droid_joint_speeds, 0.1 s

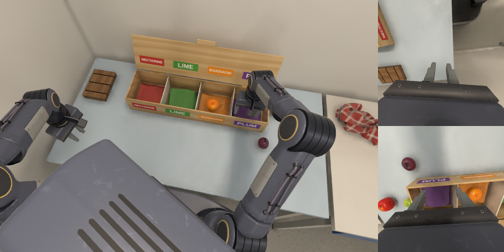R joints -4 42 -2 82 -22 58 15, 546 -205 151, 0 0 -100, 0 100 0, 76. L joints 25 -6 -5 117 -20 61 56, 281 401 242, 0 -1 -100, -98 20 0, 26. Torso joints 567. Base. Camera 37 -58 1003, 42 8 -90, 19 -98 0

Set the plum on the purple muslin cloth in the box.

[0.18, -0.19, -0.03, 0.24, -0.01, -0.12, -0.17, 0.31, 0.00, 0.00, 0.00, 0.00, 0.00, 0.00, 0.00, 0.76, 0.000, 0.000, 0.000, 0.00]
